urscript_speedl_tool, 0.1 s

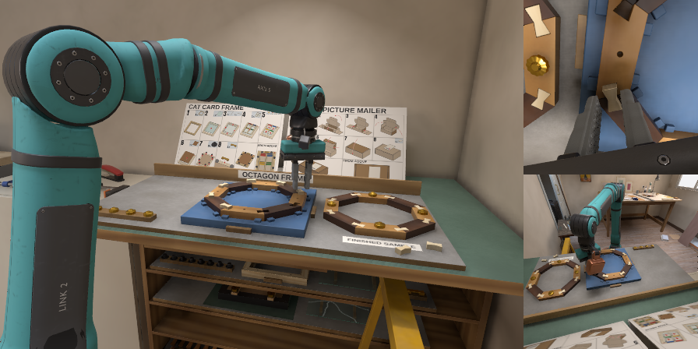R 109 261 856, -1 100 1, -99 0 -14, 22. Base. Camera 338, 0 26 96, 100 -1 0

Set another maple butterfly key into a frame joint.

speedl(in_tool([0.130, -0.104, -0.025, 0.01, 0.00, 0.27]), a=5)
rq_move(169)
set_base([0.000, 0.000, 0.00])
